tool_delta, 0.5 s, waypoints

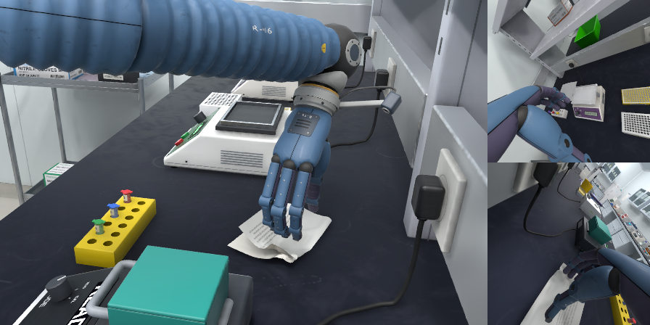R 94 330 567, 1 100 3, -49 3 -87, 68, tips 15 -1 143, 23 83 142, 6 83 142, -11 83 138. L -122 -2 1251, 0 100 0, -82 0 -57, 116, tips 15 27 139, 23 -111 142, 6 -111 142, -10 -112 137. Camera 373, 1 40 92, 100 -2 0

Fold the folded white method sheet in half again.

R502501529500500502501t500500500i500499500m500500500r500500500 L500500500
